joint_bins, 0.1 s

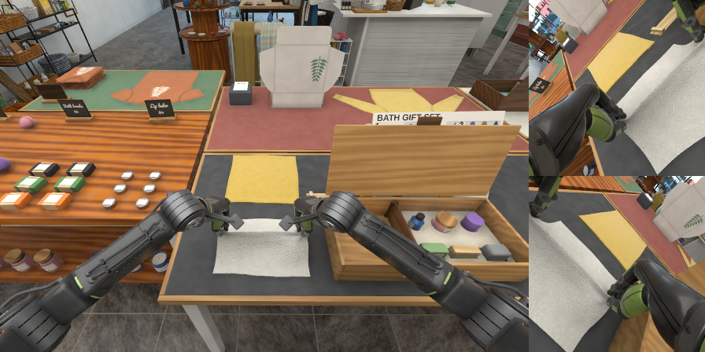R joints 38 32 -52 106 26 -74 40, 502 -104 72, 1 0 -100, 97 26 1, 0, tips 16 29 123, 23 44 124, 6 44 124, -10 43 56, -22 42 51. L joints 35 31 -47 106 26 -75 36, 502 115 73, 0 0 -100, -97 26 0, 0, tips 15 -30 124, 23 -45 124, 6 -46 124, -10 -43 56, -22 -42 51. Torso joints 464. Base. Head 0 43. Camera 105 0 638, 73 0 -68, 0 -100 0

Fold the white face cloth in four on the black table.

134 127 131 128 133 122 126 0 128 128 128 128 128 128 128 128 128 128 128 128 128 128 128 135 127 130 127 133 122 126 0 128 128 128 128 128 128 128 128 128 128 128 128 128 128 128 128 128 128 128 128 128
